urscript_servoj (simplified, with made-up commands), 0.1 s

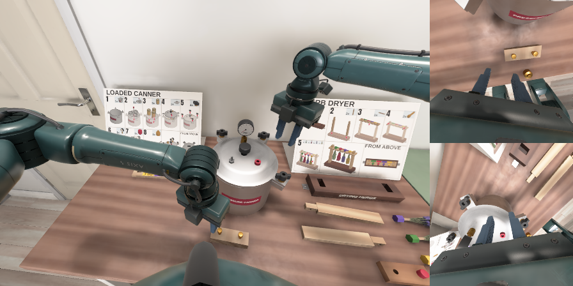R joints 105 46 -102 95 100 -88 102, 491 -229 252, 1 0 -100, -81 -59 -1, 32. L joints 87 18 -101 117 -98 81 -114, 318 11 127, 0 0 -100, -56 -83 0, 45. Torso joints 482. Base. Camera 114 -4 568, 75 -4 -65, -6 -100 0
right: servoj([1.8389, 0.8013, -1.7764, 1.6562, 1.7452, -1.5406, 1.7795])
right: rq_move(180)
left: servoj([1.5168, 0.3108, -1.7634, 2.0400, -1.7088, 1.4064, -1.9897])
left: rq_move(150)
set_torso([0.482])
set_base([0.000, 0.000, 0.0000])

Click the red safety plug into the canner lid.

right: servoj([1.8384, 0.8105, -1.7763, 1.6583, 1.7450, -1.5386, 1.7744])
left: servoj([1.5177, 0.3004, -1.7626, 2.0338, -1.7067, 1.4102, -1.9851])
set_base([-0.001, -0.013, -0.0412])
